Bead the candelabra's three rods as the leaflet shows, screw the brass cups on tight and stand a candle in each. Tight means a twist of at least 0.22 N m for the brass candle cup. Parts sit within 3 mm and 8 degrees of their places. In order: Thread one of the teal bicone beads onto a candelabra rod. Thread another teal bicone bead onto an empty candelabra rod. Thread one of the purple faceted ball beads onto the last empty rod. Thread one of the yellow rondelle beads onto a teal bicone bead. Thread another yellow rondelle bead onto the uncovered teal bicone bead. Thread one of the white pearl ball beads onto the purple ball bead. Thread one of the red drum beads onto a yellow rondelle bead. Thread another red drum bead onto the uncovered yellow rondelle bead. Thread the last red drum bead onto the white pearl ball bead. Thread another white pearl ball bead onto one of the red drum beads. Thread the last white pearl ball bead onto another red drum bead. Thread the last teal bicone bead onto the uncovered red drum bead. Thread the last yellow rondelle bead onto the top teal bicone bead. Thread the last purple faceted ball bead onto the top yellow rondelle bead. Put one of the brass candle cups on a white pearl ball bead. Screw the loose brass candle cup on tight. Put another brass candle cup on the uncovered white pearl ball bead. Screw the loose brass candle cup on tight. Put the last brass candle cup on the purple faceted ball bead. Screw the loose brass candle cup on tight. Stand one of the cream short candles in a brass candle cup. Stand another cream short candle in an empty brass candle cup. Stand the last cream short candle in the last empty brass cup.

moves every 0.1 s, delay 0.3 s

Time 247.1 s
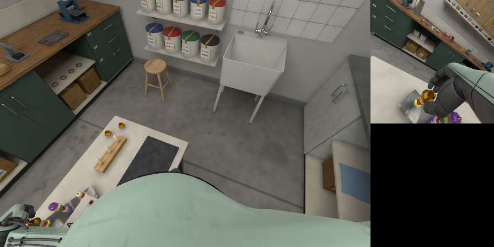C557 R339706257501600500413500550036t519528649i531584650m508584650r487549580e452659242

R500500501499471500500
R499500501499471500500
R499500500499470500500
R499500500499469500500
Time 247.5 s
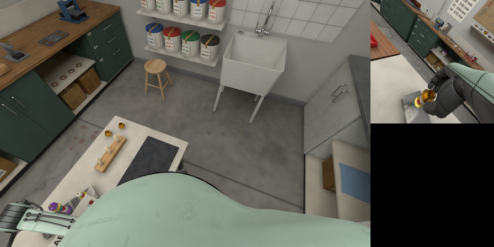C557 R339706258500600501400500506036t519528649i531584650m508584650r486549580e454660246

R500500500499468500500
R500500501499468499500
R499500501499467499500
R499499500498467499500
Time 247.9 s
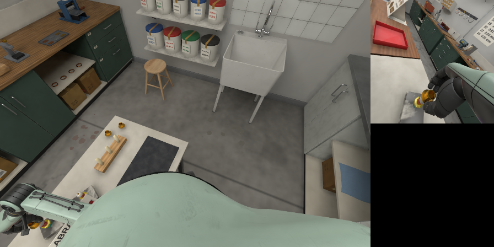C557 R339706258499600501411500454036t519528649i531584650m508584650r487549580e447655254

R500499500499467499500
R500499500499471499500t500505500i500496500m500496500
R500499500499479499500t500506500i500494500m500493500
R500499500500484500500t500506500i500494500m500495500
